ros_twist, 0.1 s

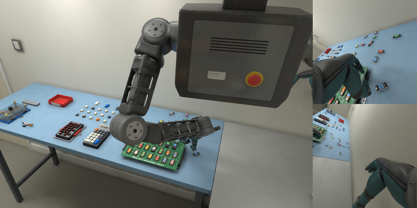R 352 -382 308, 1 -1 -100, 64 77 0, 96, tips 15 -12 123, 21 106 124, 4 106 125, -13 107 122. L 144 106 42, -2 0 -100, -76 -64 2, 12, tips 17 -28 106, 18 -66 107, 7 -43 74, -10 -40 66. Base. Camera -721 81 803, 83 19 -52, 23 -97 1

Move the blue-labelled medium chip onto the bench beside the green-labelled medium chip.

right_twist: {linear: {x: 0.000, y: 0.000, z: 0.000}, angular: {x: 0.00, y: 0.00, z: 0.00}}
right_gripper: {position: 0.096}
right_thumb: {thumb_x: 0.000, thumb_y: 0.000, thumb_z: 0.000}
right_index: {index_x: 0.000, index_y: 0.000, index_z: 0.000}
right_middle: {middle_x: 0.000, middle_y: 0.000, middle_z: 0.000}
right_ring: {ring_x: 0.000, ring_y: 0.000, ring_z: 0.000}
left_twist: {linear: {x: -0.010, y: -0.094, z: -0.024}, angular: {x: 0.04, y: -0.04, z: -0.30}}
left_gripper: {position: 0.012}
left_thumb: {thumb_x: 0.000, thumb_y: 0.000, thumb_z: 0.000}
left_index: {index_x: 0.000, index_y: 0.000, index_z: 0.000}
left_middle: {middle_x: 0.000, middle_y: 0.000, middle_z: 0.000}
left_ring: {ring_x: 0.000, ring_y: 0.000, ring_z: 0.000}
cmd_vel: {linear: {x: 0.000, y: 0.000}, angular: {z: 0.00}}
